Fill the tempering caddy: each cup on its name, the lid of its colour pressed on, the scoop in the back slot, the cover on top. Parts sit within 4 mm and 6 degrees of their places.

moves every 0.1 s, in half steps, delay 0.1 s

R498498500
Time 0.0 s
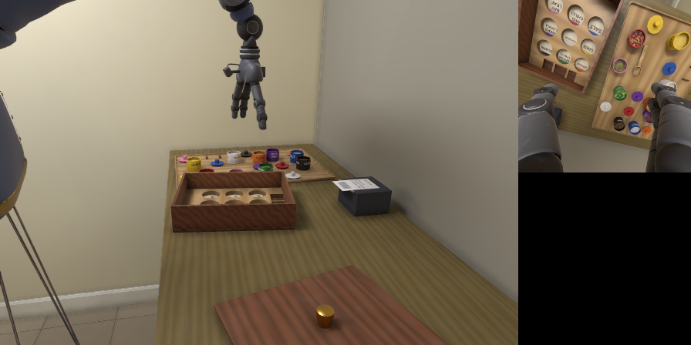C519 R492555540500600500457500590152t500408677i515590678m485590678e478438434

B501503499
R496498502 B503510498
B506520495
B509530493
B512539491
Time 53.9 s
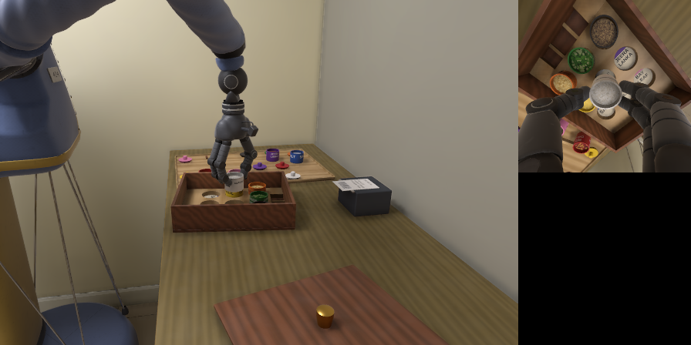C519 R482589499500600500427500432045t500466676i515533678m485533678e456460403

R498538500
R498526502e507532492
R496512502
hold
hold
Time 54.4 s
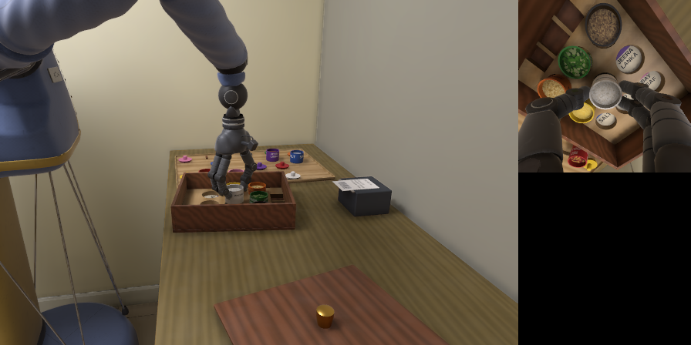C519 R482598499500600500427500432045t500466676i515533678m485533678e459467403

hold
hold
R498502502
R498508502
R498514502
R498518502
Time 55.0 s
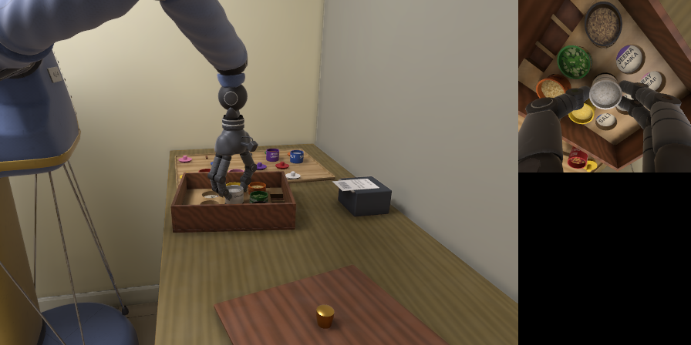C519 R482599499500600500427500432045t500466676i515533678m485533678e459468403

R498518502
R498514502e503530490
R496506500e499524486
hold
hold
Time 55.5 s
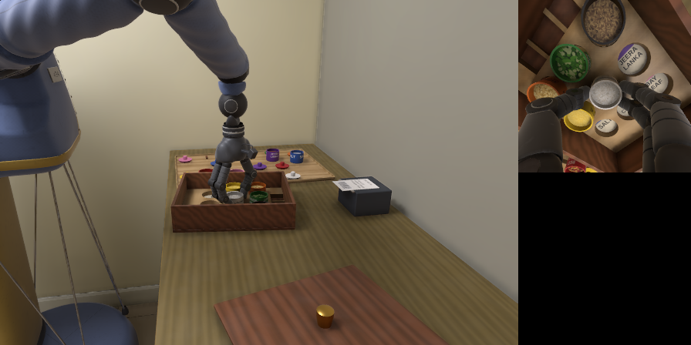C519 R482603499500600500427500432045t500466676i515533678m485533678e461472403

R498498502
Rt500510498i500492498m500492498
Rt500503499i500497499m500497499
R498496502t500499500i500501500m500501500
Rt500498500i500502500m500502500
Rt500497500i500503500m500503500
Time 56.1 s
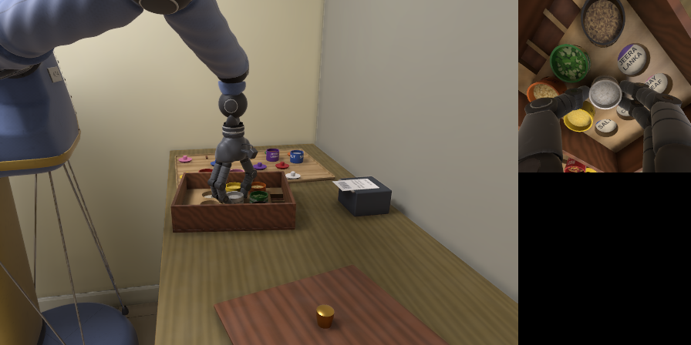C519 R482603499500600500427500432047t500465676i515534678m485534678e461472403

R498490502t500496500i500504500m500504500
R498478502t500489500i500511500m500512500
R498456506m500510500
R501438516500504500500
R511438549500516500500e512468535
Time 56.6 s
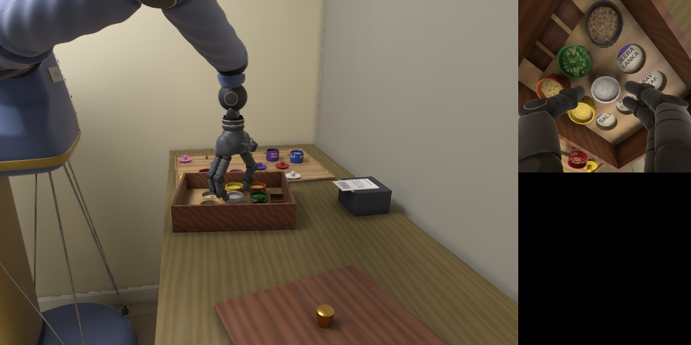C519 R482597499500600500427500432068t500454676i515544678m485545678e460470402

R521452582500526500500e531468570
R525470602500530500500e542478589
R525484604500530500500
R525492604500530500500
R525494604500530500500
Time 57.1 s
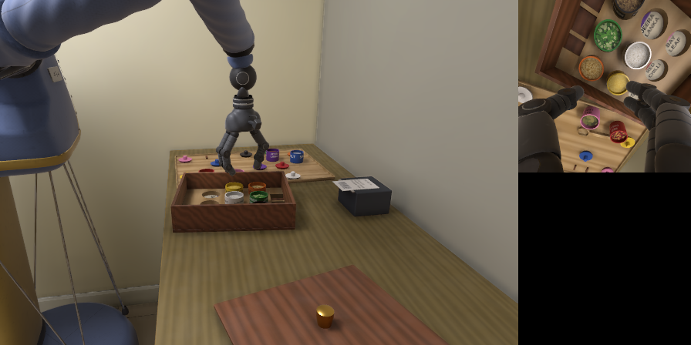C519 R489588523500600500412500453071t500452676i515546678m485546678e468462422

R525496604500530498500e534504596
R525496604502532498500e528504594
R525496606502532498500
R525496606500530498500
R525498604500530498500
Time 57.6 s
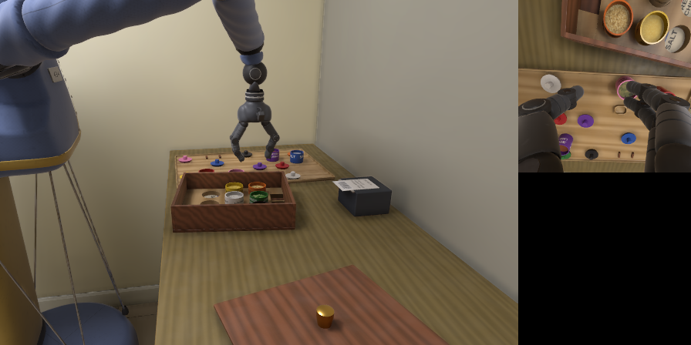C519 R497587552500600500402500482071t500452676i515546678m485546678e477463450

R525496604502530498500e514514595
R527496604502530498500
R525496606500530498500
R525498604500530498500
R525498604502530498500e495502606
